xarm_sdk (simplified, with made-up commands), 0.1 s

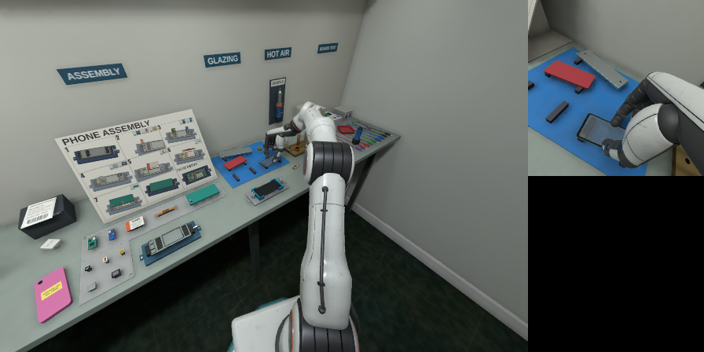R 767 -129 31, -12 26 -96, 91 42 0, 13, tips 21 42 177, 22 90 178, 9 62 99, -14 57 89, -30 57 80. Camera 23 131 581, 73 -22 -65, -29 -96 0
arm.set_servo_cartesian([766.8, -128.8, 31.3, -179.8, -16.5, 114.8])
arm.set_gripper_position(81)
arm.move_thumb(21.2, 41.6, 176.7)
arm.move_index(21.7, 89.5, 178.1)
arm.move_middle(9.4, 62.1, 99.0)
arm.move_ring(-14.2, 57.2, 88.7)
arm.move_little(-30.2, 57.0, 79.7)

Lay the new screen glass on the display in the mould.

arm.set_servo_cartesian([766.5, -128.9, 30.1, -179.7, -16.5, 114.7])
arm.set_gripper_position(0)
arm.move_thumb(22.3, 53.7, 173.6)
arm.move_index(23.8, 77.6, 175.1)
arm.move_middle(9.4, 62.1, 95.0)
arm.move_ring(-14.2, 58.2, 84.7)
arm.move_little(-29.2, 58.0, 76.7)
